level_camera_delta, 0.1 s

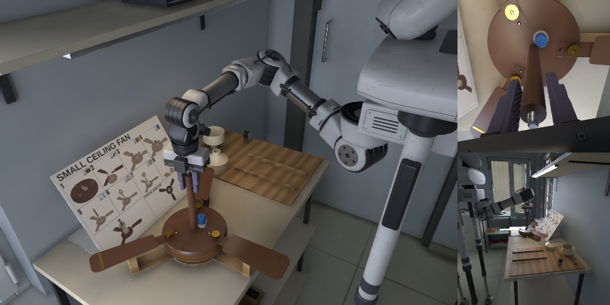R -120 594 741, -1 100 0, 95 1 -32, 28. Base. Camera 1624, -1 55 84, 100 2 0

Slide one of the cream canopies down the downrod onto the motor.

R500494499500500500500
